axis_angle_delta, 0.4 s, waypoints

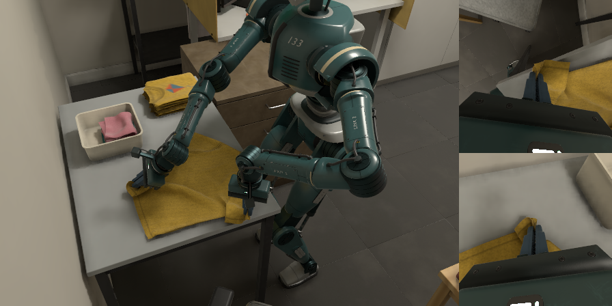R 629 33 37, 57 -37 -73, -22 -93 30, 4. L 348 271 38, -1 0 -100, 80 -61 0, 3. Base. Camera 694 967 988, -28 -68 -68, -92 38 0

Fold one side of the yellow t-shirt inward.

right position: -0.1 -2.1 2.1; rotation: 0.59 0.71 0.39 6.4; gripper: 0.1
left position: 0.0 -0.1 0.0; gripper: 0.3
base: 0.0 0.0 0.0
